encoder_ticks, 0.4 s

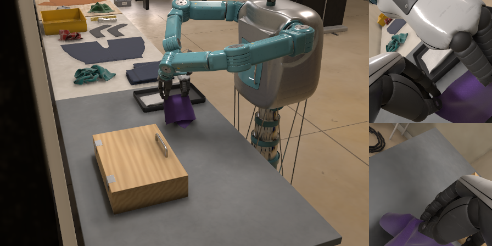R joints 98 26 -110 94 115 -38 -37, 445 -11 995, 0 1 -100, 0 100 1, 0, tips 15 41 123, 20 56 125, 5 56 124. L joints 91 14 -101 63 123 -51 -54, 531 -9 995, 0 -1 -100, 0 100 -1, 0, tips 16 -42 123, 21 -56 124, 4 -54 124. Torso joints 372. Base. Camera 1010 1498 1736, -31 -82 -48, -94 35 0
3167,2344,792,3119,3352,1614,1631,0,15,41,123,20,56,125,5,56,124,3085,2206,895,2770,3443,1462,1435,0,16,-42,123,21,-56,124,4,-54,124,372,0,0,2048

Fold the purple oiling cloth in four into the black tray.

3188,2380,806,3148,3362,1586,1630,0,17,54,118,20,47,121,4,52,122,3106,2189,904,2772,3439,1452,1466,0,17,-55,118,20,-46,121,4,-51,122,371,0,0,2048
